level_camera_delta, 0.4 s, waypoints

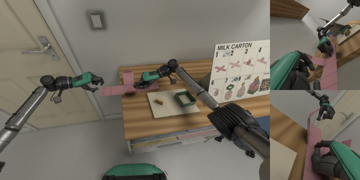R 52 461 431, -30 95 0, -95 -30 -4, 0, tips 32 78 94, 29 110 121, 5 40 64, -10 38 59, -22 37 55. L -194 403 386, 55 79 28, -75 61 -27, 14, tips 17 -27 107, 18 -67 108, 6 -44 74, -10 -40 66, -21 -39 59. Base. Head -2 41. Camera 450, 0 74 67, 100 0 0

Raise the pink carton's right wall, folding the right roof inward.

R501508500500500496500t500499501i499490504m500500500r500500500l500500500 L488534510516513499501t500500500i501500500m500500499r500500500l500500500 B500500500 E499500
